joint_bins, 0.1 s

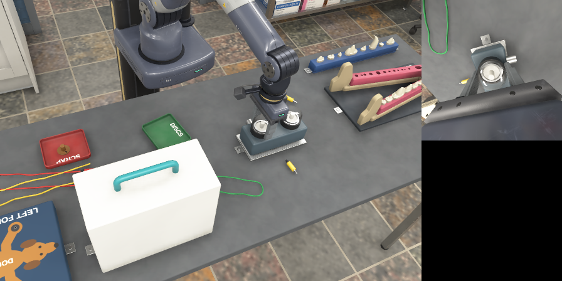R joints -5 41 69 0 70 -80, 581 48 941, -1 0 -100, -100 9 1, 58. Torso joints 462. Camera 1081 -496 1756, -50 38 -78, 52 85 8

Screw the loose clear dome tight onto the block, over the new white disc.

128 128 129 128 128 166 112 128
